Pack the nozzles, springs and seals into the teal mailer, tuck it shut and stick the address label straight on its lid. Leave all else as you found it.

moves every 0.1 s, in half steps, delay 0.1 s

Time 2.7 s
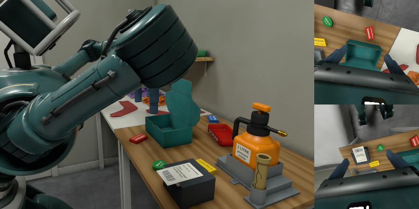C516 R496547397499600500459500591110e505504323 L491557484500600500460500592110e425514518

hold
R500496500 L500496500
R500486500e500486500 L500486500e500486500
R500474500e500472500 L500474500e500472500
R500462500e500462500 L500462500e500462500
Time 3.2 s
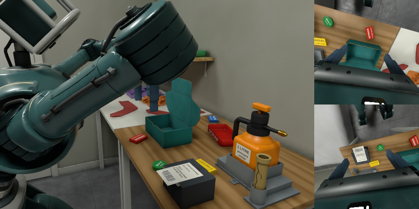C516 R496545397499600500459500591110e505503323 L491555484500600500460500591110e425512518

R500452500e499458502 L500452500e501458498
R500448500e499456502 L500448500e501456498
R500454500e500458500 L500454500e500458500
R500460500e500458500 L500458500e500458500
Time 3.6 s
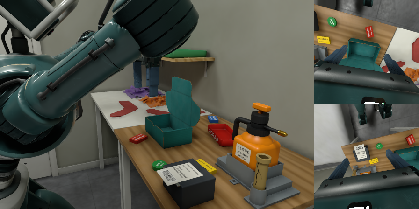C516 R496535397499600500459500591110e505494323 L491545484500600500460500591110e425504517

R500462500e500458500 L500460500e500458500
R500460500e500458500 L500460500e500458500
R500458500e500458500 L500460500e500458500
R500458500e500458500 L500460500e500458500
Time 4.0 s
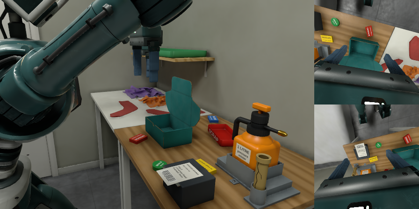C516 R496526397499600500459500591110e505485323 L491536484500600500460500591110e425494517

R500458500e500458500 L500458500e500458500
R500458500e500458500 L500458500e500458500
R500458500e500458500 L500458500e500458500
R500460500e500460500 L500460500e500460500
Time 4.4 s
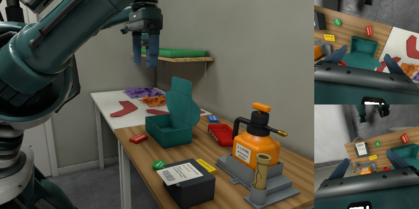C516 R496517397499600500459500591110e505476323 L491526484500600500460500591110e425485517

R500464500e500462500 L500464500e500462500
R500474500e503466499 L500472500e499466502
R500486500e503478499 L500486500e499478502
hold
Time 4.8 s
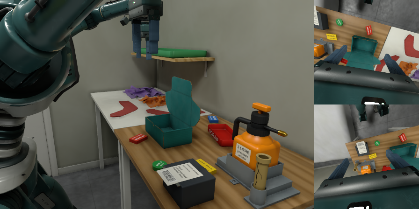C516 R496510397500600500459500591110e505468323 L491519484500600500460500592110e425477518

hold
L500498500
hold
hold
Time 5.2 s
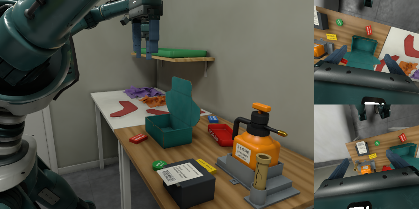C516 R496510397499600500459500591110e505467323 L491520484500600500460500592110e425476518

B500502500
B500506500
B499513500
B499520500
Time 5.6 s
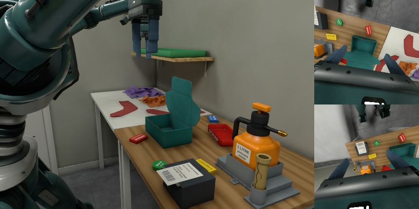C516 R496510398499600500459500591110e505467324 L490519485500600500460500592110e424476519

B499525499
B499529499
B499532499
B499535500
